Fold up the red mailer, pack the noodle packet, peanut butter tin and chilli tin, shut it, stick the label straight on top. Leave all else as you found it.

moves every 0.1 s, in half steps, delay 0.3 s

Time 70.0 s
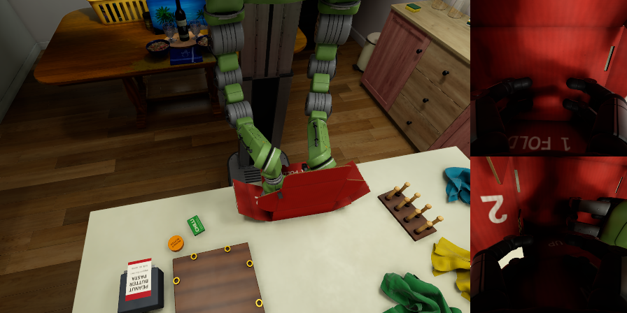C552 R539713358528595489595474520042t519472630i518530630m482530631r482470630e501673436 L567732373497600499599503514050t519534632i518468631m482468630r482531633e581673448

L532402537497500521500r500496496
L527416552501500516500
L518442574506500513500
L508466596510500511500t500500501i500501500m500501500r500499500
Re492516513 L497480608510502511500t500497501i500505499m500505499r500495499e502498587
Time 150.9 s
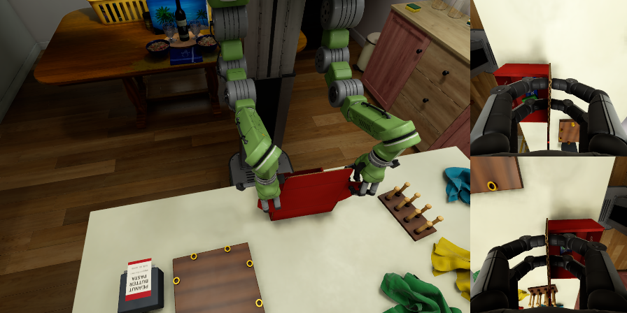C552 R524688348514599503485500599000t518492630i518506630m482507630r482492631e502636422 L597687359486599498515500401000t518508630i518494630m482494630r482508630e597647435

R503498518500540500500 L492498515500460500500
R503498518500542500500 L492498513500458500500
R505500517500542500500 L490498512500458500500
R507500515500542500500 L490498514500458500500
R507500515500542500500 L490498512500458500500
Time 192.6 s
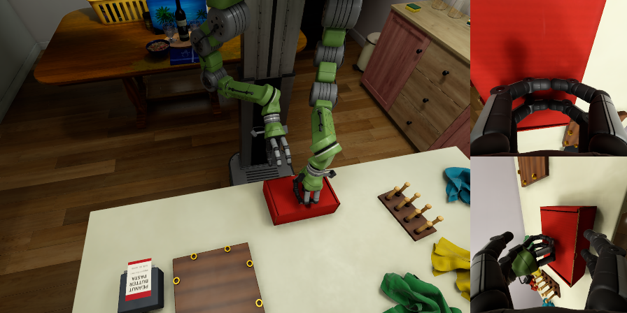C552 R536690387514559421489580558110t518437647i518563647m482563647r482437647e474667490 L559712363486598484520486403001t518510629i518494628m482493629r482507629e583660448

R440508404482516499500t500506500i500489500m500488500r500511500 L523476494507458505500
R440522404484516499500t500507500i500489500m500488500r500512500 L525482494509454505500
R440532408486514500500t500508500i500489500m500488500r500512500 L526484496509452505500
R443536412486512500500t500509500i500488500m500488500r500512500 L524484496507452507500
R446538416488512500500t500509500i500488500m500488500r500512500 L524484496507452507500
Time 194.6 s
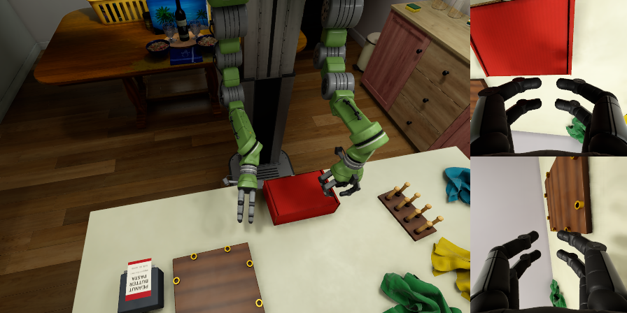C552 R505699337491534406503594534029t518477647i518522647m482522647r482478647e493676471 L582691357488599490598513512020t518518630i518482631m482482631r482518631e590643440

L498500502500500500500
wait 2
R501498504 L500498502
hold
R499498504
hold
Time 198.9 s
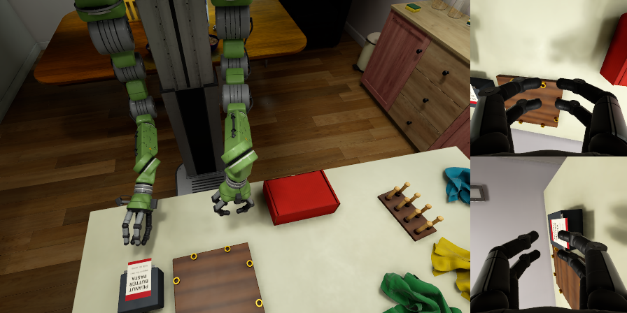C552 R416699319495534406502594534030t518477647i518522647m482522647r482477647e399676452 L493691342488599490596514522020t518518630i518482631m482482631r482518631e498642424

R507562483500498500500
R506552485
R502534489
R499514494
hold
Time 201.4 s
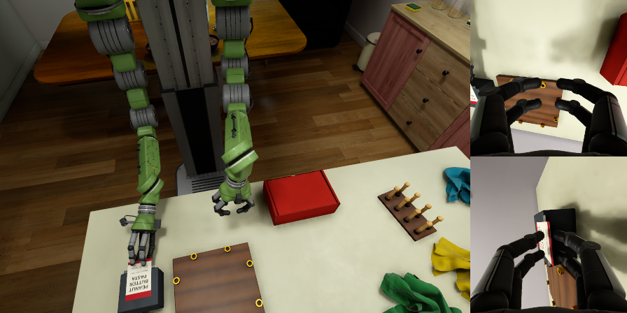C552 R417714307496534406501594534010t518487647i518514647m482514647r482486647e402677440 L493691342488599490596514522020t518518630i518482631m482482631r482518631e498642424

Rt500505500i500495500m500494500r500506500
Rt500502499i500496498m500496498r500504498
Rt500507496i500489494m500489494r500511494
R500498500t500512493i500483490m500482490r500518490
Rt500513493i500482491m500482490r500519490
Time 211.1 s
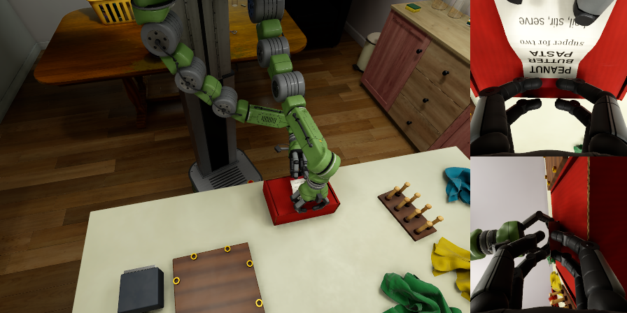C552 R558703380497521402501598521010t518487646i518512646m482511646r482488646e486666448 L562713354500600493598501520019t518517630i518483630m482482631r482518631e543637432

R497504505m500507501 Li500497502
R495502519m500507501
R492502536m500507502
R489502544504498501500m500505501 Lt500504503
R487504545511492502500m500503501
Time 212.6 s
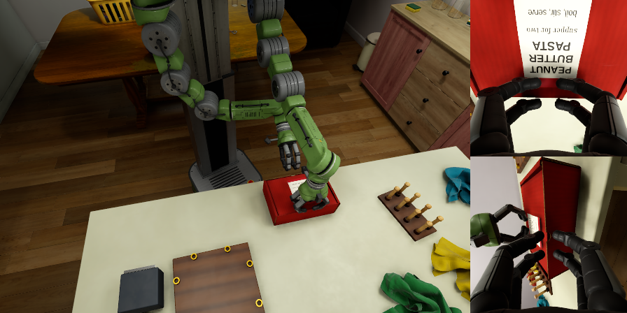C552 R553711398517550415490587549012t518486646i518514647m482515647r482486646e466674452 L562713354500600493598501520020t518518631i518481631m482482631r482518631e543637432

L490510540i500498501
L490510550i500499501
L488510553
L490510552i500500501
L490512552
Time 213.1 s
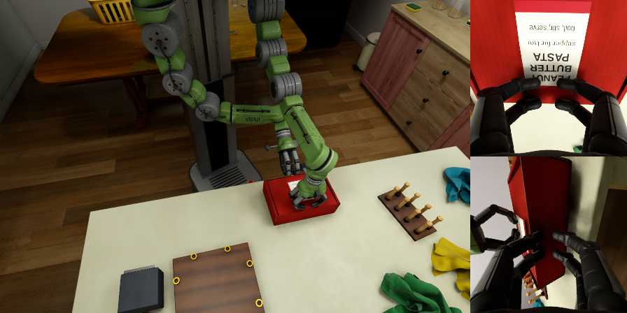C552 R554718395517550415490587549012t518486646i518514647m482515647r482486646e467674451 L561713359500600493598501520022t518519631i518480631m482482631r482518631e542641437

L490514552i500500501
L488510551
L490510550
L491510544t500502502
L492510536i500501500
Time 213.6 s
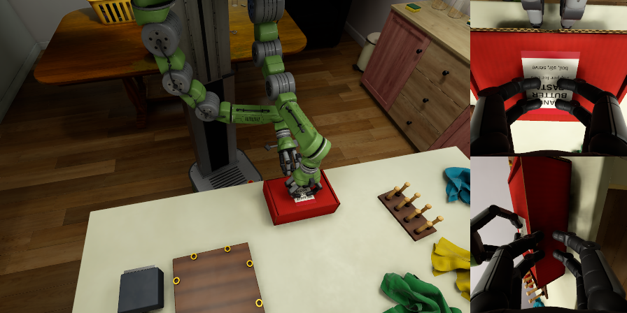C552 R554718395517550415490587549012t518486646i518514647m482515647r482486646e467674451 L559713370500600492598501520022t518519631i518481631m482482631r482518631e539649448

L494510523
hold
Lt500502502
Li500499500
hold
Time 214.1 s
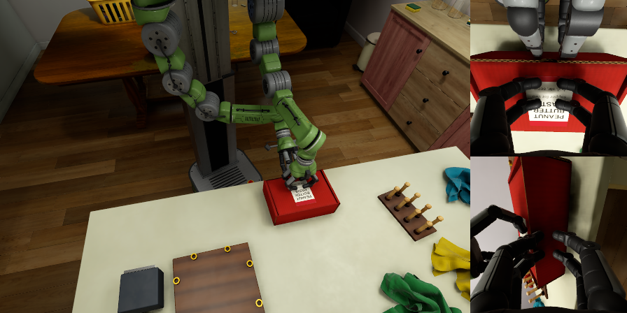C552 R554718395517550415490587549012t518486646i518514647m482515647r482486646e467674451 L557713378500600493598501520020t518519631i518482631m482482631r482518631e537653457

Lt500501502
hold
R500500502
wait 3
L499496504t500509503i500493500m500494500r500506500
R498498502t500497500i500503500m500503500r500497500 L499484504t500512503i500490500m500493500r500507500e502502502
R497492507t500491500i500509500m500508500r500492500 L506464501t500512503i500493500m500494500r500506500e506496499
R494486513m500508500r500492500 L518450499498500502500t500503499i500498500
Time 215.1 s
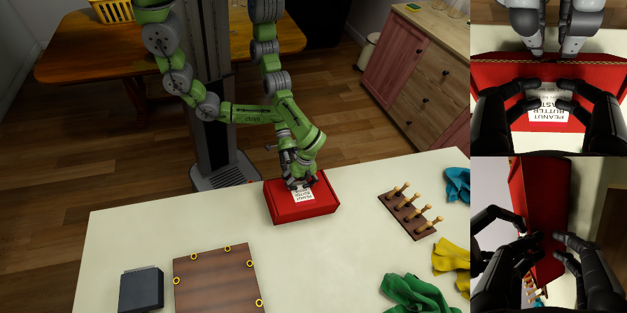C552 R554718395517550415490587549012t518486646i518514647m482515647r482486646e468674451 L557714378500600493598501520021t518518631i518482631m482482631r482518631e537652457

R485476519 L545446501499502504500t500497497
R473470519502502498500 L570454505499502506500
R454460505501504494500 L588458504499500506500
R436454490500506490500 L596462503499500506500
R422452480500508488500 L598462502499500506500t500499500
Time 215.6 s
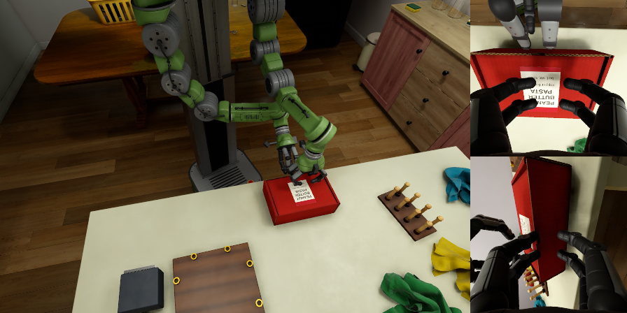C552 R552715398517550415490587549029t518477646i518523647m482522647r482478646e466674452 L564704378498600493598504519037t518527631i518474631m482475631r482525631e540650456

R415450477500508488500 L598462504497500507500
R413450476498508486500 L596462505497500507500
R415450477498510486500 L590466506499500506500
R417452477498510488500 L572472504499500504500
R421452478500508488500 L549480504
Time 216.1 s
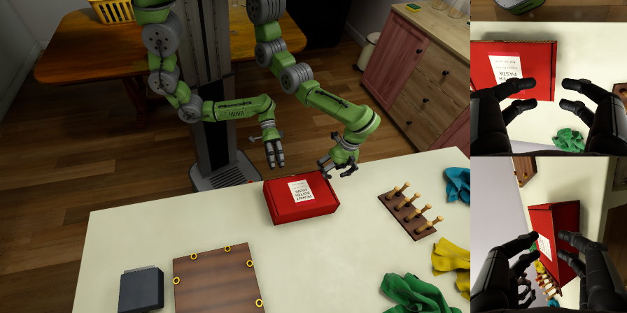C552 R535703395518550415501586551030t518477646i518523647m482523647r482477646e449676452 L589694378491599491598511519035t518526631i518474631m482475631r482525631e554641451

R434462482498506490500 L523488502
R454474489499506492500
R475488494 L496498503500500500500
hold
L500500502
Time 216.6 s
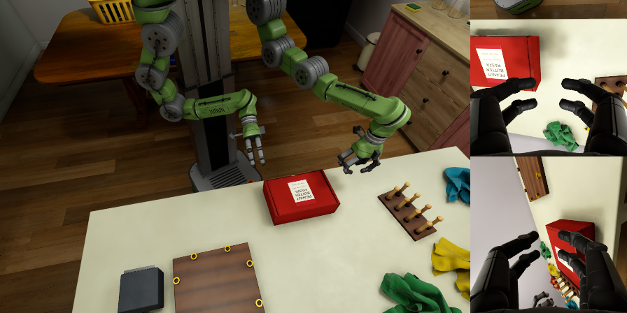C552 R516692390518548414513585550030t518477646i518523647m482523647r482477646e430675453 L603689379488599491597514518035t518525631i518474631m482475631r482525631e565633447

hold
hold
hold
hold
hold
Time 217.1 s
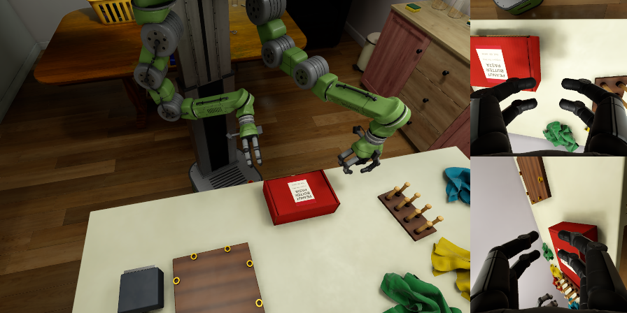C552 R515691389517547414515585550030t518477646i518523647m482523647r482477646e428675453 L603689379488599491597514518035t518525631i518474631m482475631r482525631e565633447

hold
hold
hold
hold
hold
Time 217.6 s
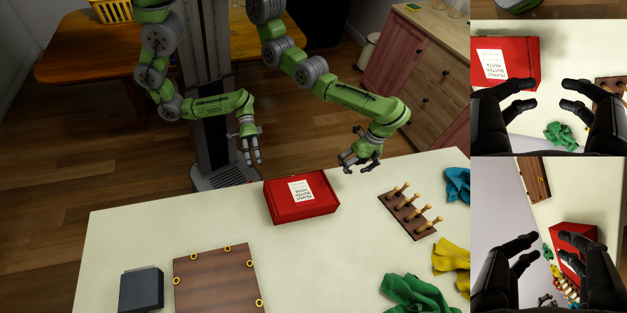C552 R515691389517547414515585550030t518477646i518523647m482523647r482477646e429675453 L603689379488599491597514518035t518525631i518474631m482475631r482525631e565633447

hold
hold
hold
hold
hold
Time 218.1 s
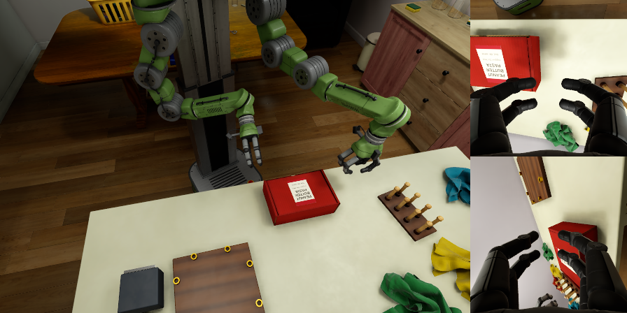C552 R515691389517547414515585550030t518477646i518523647m482523647r482477646e429675453 L603689379488599491597514518035t518525631i518474631m482475631r482525631e565633447

done
